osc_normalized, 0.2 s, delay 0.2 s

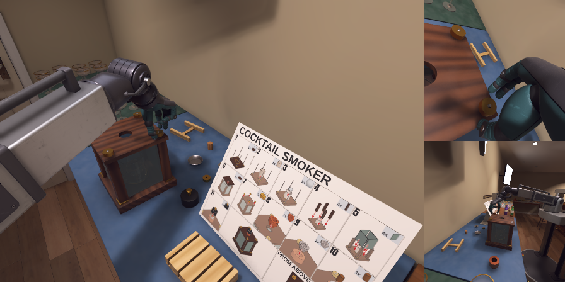R 750 213 1082, 0 0 -100, 91 41 0, 43, tips 15 18 122, 24 76 123, 7 77 123, -8 31 78, -18 32 70. Base. Camera 366 -294 1457, 65 52 -56, 61 -79 -2

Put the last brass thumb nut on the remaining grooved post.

[0.141, -0.137, -0.108, 0.012, -0.005, -0.023, 0.08, 0.000, 0.000, 0.000, 0.000, 0.000, 0.000, 0.000, 0.000, 0.000, 0.000, 0.000, 0.000, 0.000, 0.000, 0.000, 0.000, 0.000, 0.000]
